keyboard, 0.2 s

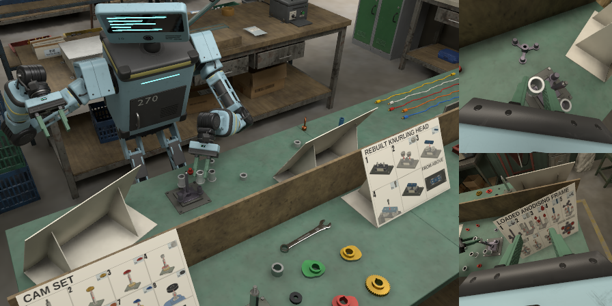R -552 741 1102, 46 63 -63, -81 0 -59, 54. L -109 1010 1207, -15 72 -68, -98 0 22, 29. Base. Camera 1130, 0 60 80, 100 0 0

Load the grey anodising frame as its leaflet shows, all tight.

L> a4 f11 x29
